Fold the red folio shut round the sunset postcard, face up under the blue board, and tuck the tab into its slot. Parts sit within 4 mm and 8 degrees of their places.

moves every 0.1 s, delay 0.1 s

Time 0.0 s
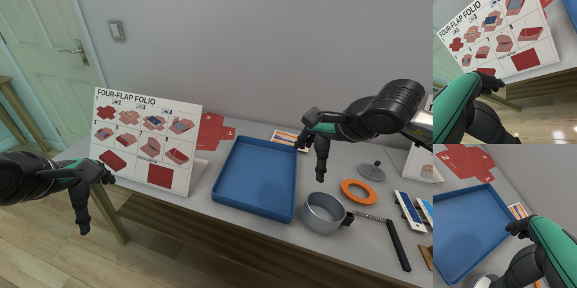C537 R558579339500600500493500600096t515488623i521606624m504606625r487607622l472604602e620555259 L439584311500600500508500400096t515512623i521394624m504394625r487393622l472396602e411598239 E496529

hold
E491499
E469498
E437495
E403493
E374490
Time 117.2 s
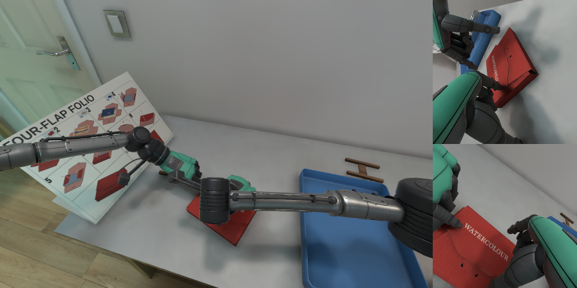C544 R508620316501600501552499586069t516490624i514604624m506544574r490540566l481535561e581569283 L479629339524594526415508552068t515509624i515397625m506457574r490460566l481466561e399550285 E504538

hold
R501500500500501500500
hold
hold
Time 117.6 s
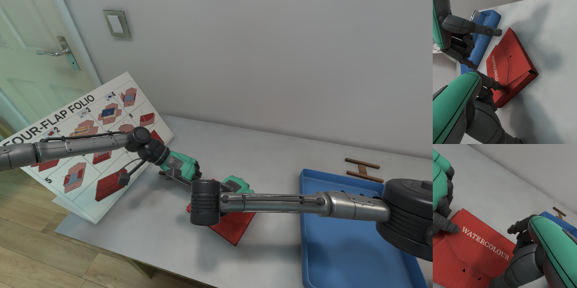C544 R508621316502600503558496582069t516490624i514604624m506544574r490540566l481535561e577571284 L479630339524594526415508552068t515509624i514397624m506457574r490460566l481466561e399550285 E504538

hold
Rt500497499i501505499m500501505r500500501
Rt498488495i503514494m499510522r499502514l500500505
Rt497481489i505521487m497544539r497524541l498509530
Rt500479485i505520486m498577530r496566545l492545544
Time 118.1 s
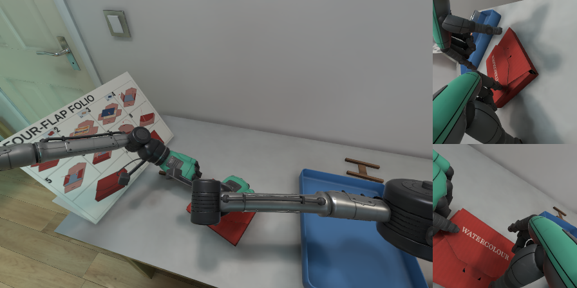C544 R508621316502600503558497582082t515483621i516612621m505548589r490540575l480534564e577571283 L479630339524594526415508552068t515509624i514397624m506457574r490460566l481466561e399550285 E504538

Rt501484487i504513489m499576510r497587521l489584521
Rt499492492i502507493r500567497l491576497
Rt499497497l495544482
Rt500499499r501509495l500514488
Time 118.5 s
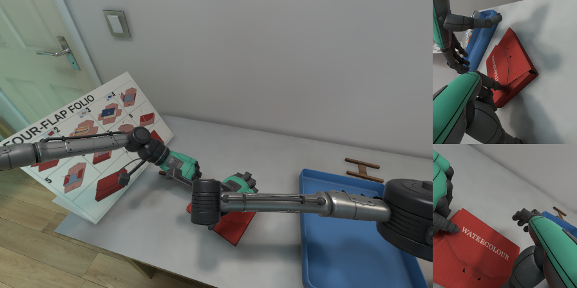C544 R508621316502600503558497582096t515464607i521629608m504629609r487626607l470615594e577571283 L479630339524594526415508552068t515509624i514397624m506457574r490460566l481466561e399550285 E504538

R500503500t501502502i500496503m500497503r500499502l501504496
R501517500499500500500t500501501i500499501m500499501
R502532501498500501500t500504503i500498502m500498501r500497503l501500500
R502535501t500502502
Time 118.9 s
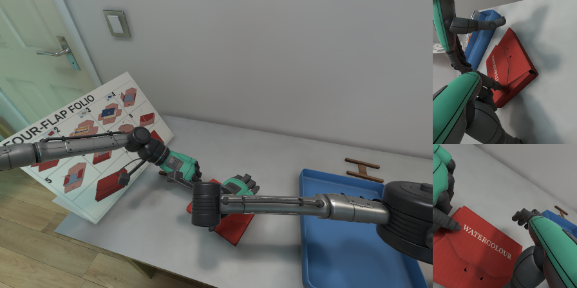C544 R509625316502600502558497582096t515465608i521627609m504628610r487627607l470622587e577571283 L479630339524594526415508552068t515509624i514397624m506457574r490460566l481466561e399550285 E504538

R501528500t500503502i500498501m500498501e499507496
R500516499t500500501i500498502m500498502
Rt500502501i500498501m500500501
R500500500t500504502i500498501m500499500r500496504l501497504
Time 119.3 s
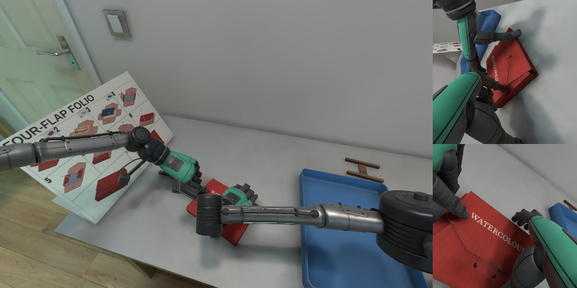C544 R509635316501600501558498582096t515468610i521626611m504627611r487627608l470622587e577575281 L479629339524594526415508552068t515509624i514397624m506457574r490460566l481466561e399550285 E504538

Rt500499500i501500500m500499501r501500500l500500501
Rt500498499i500499502m500497503r500498502l500499502
Ri500497503m500496504r500495504l501496504
R500499500t500499499i500495504m500495504r500494504
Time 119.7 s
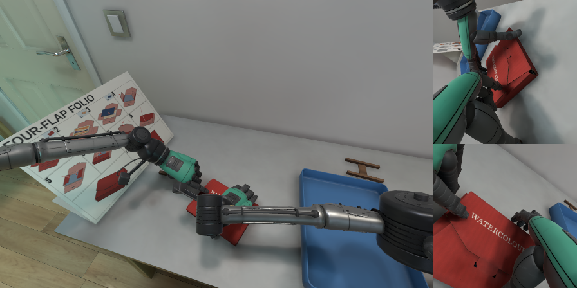C544 R509635316501600501558498582096t515467610i521625612m504625613r488625610l471620589e577575281 L479629339524594526415508551068t515509624i514397624m506457574r490460566l481466561e399550285 E504538

Rt500501500m500497502
Rt500504504i500498501m500499500
Rt500508505i500497501m500499499r500498502l500498502
Rt500510507i500496502m500499500
Rt500508505i500496502r500498501
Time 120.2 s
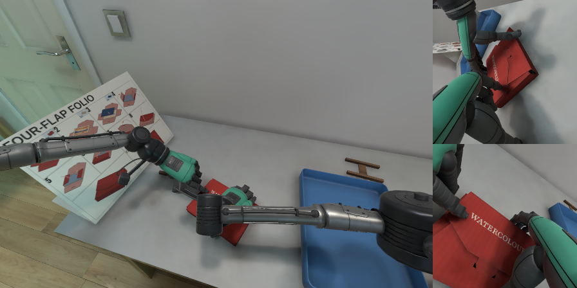C544 R509634316501600501558498582096t515469612i521620615m504621615r488620614l472616594e577575281 L479629339524594526415508552068t515509624i514397624m506457574r490460566l481466561e399550285 E504538

Rt500507504i500496502m500499501r500496502
Ri500494503m500498501l500499501
R500500501t500507504i500493504m500497502l500498501
Ri500492504m500497502r500496502l500498502
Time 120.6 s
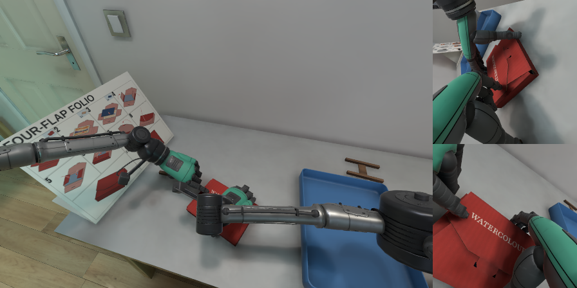C544 R509634316501600501558499582096t515473614i521620615m504620616r487619615l472614595e577575281 L479629339524594526415508552068t515509624i514397624m506457574r490460566l481466561e399550285 E504538

Rt499506503i500492504m500497502r500496502l500498502
Rt500507503i500492504m500497502r500496502l500498502
Ri500492504
Rt500505502i500493503l500498501
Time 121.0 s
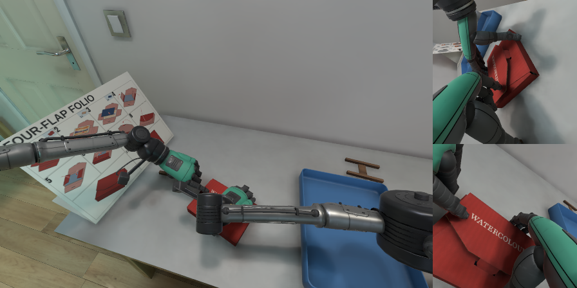C544 R509634317501600501558498582096t515475616i521617617m504617618r487617616l472611598e577574281 L479629340525594525415508552068t515509624i514396624m506457574r490460566l481466561e399550285 E504538

Rt500502501i500495503
Rt499500500i500496502m500499501
Rt500499499i500497502r501498501
Rt500501500i500494503r501497501
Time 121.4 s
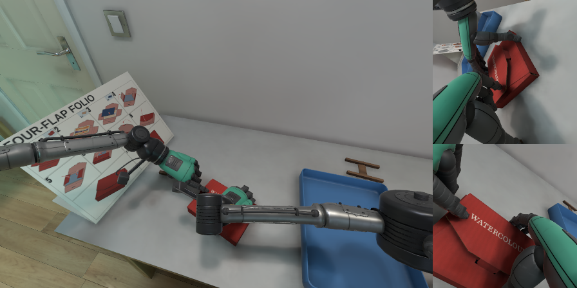C544 R509634317501600502558498582096t515477617i521617617m504617619r487616616l472609599e577574281 L479629340525593525415509552068t515509624i514396624m506457574r490460566l481466561e399550285 E504538

R499501499t500504502i500492504m500497501r501496501
Rt500506503i500490504m500496501r500495502
Rt499504502r500496501
R499501499t500505502i500491504m500495502r500498501l500498502
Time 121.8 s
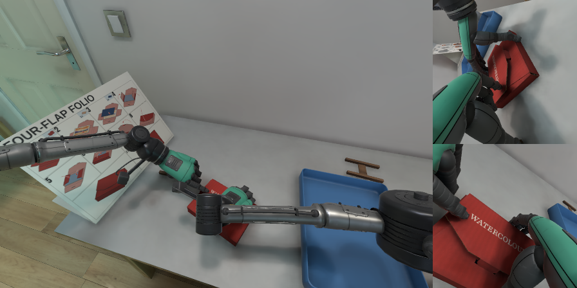C544 R509634317501600502558498582096t515478617i521617618m504616619r488615616l472609599e577574281 L479629339525594525415509552068t515509624i514396624m506457574r490460566l481466561e399550285 E504538

Rt500504501i500493503m500497502r500498501
R499501499t500502501i500495502m500498501r501500500
Ri501496502m500499501
Rt500499500i500497502
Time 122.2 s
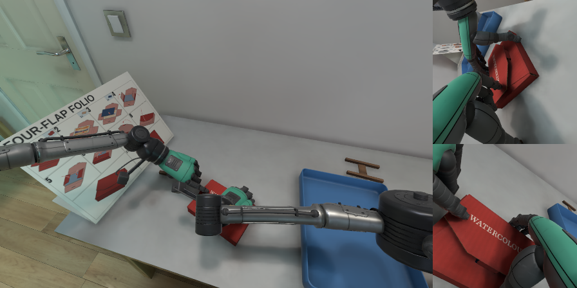C544 R509634317501600502558497582096t515479618i521615619m504614621r487614617l472607600e577575281 L479629339525594525415509552068t515509624i515395624m506457574r490460566l481466561e399550285 E504538

Ri500497501m499500500
Rr499500500
Ri500497501
Rm501500500
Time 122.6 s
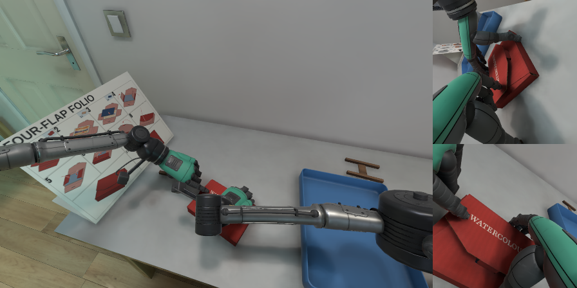C544 R509634317501600502558498582096t515478617i521616618m503615620r488615617l472607600e577575281 L479629339525594525415509552068t515509624i514395624m506457574r490460566l481466561e399550285 E504538

Rt500500499
hold
Rt500499499m500499500
L501504500
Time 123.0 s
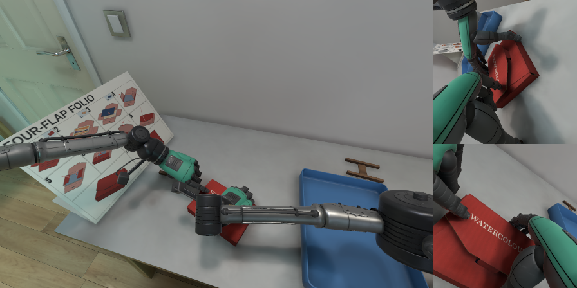C544 R509634316501600502558498582096t515477617i521617618m504616620r487616616l472607600e577575281 L479629339525594525415509552068t515509624i514395624m506457574r490460566l481466561e399550285 E504538

Rt500502502i500494503m500498501r501498501 L500505500
Rt500505503i500492504m500497501 L500506500
L500506500
Rt500504501i501493503
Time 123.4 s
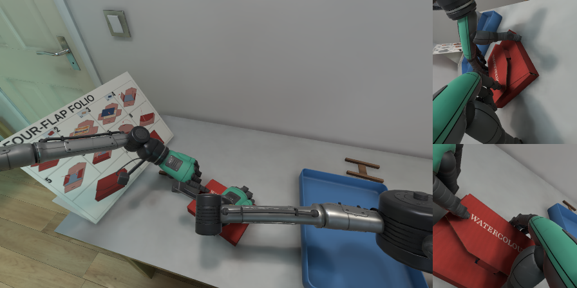C544 R509634317501600502558498582096t515477617i521616618m504616620r488616617l472607600e577575281 L479629339525593525415509552069t515509624i513395624m506457574r490460566l481466561e399550285 E504538

Rt500502500i501495502m500499500r500498501 L501506500501500502500
Rt500501500
Ri500496502r500499501
Rt500499500
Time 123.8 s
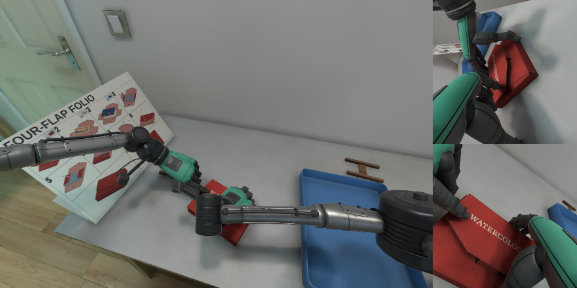C544 R509634317501600502558498582096t515479617i521616618m504616620r488615617l472607600e577575281 L479629339526593525415509552069t515509624i513395624m506457574r490460566l481466561e399550285 E504538

Rt500501500i500494502r500497501 Li501501500
Rt500504502i500491504m500497501r500495502 L501505500
R499500499t500508503i500488504m500495501
L500504501
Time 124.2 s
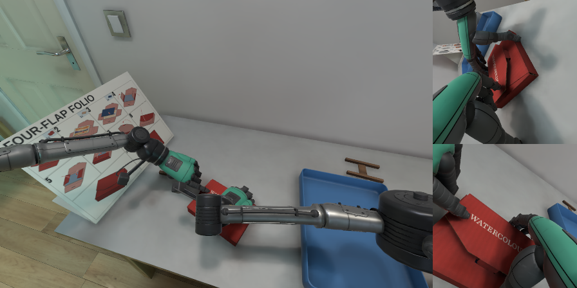C544 R509634317501600502558498582096t515478617i521616618m504616620r487615617l472607600e577575281 L479629339526593525415509552068t515509624i513396624m506457574r490460566l481466561e399550285 E504538

Rt500509503i500489504m500495501l500499501
R499501499m500495502r500496501 Li501500500
L501504501
R499501499t499507502
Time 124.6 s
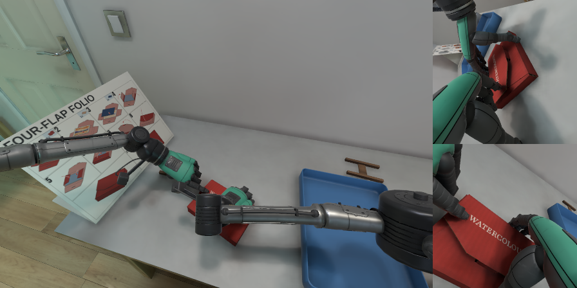C544 R509634316501600502558498582096t515480618i521614619m504614621r488613618l472606601e577575281 L479629339526593525415509552068t515509624i514396624m506457574r490460566l481466561e399550285 E504538

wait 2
Rt498504501i500493503m500497501r500498501
R500502500t500501500i500498501m500499500r500499500 L501504502
R500502501t500499500i500501500m500501500r500501500l500501499 L501503502
R500503501t499498499i500501499m500501499r500501499l500502499 L501503503
R501503501t501498499i500501498m500502498r500502498l500503498
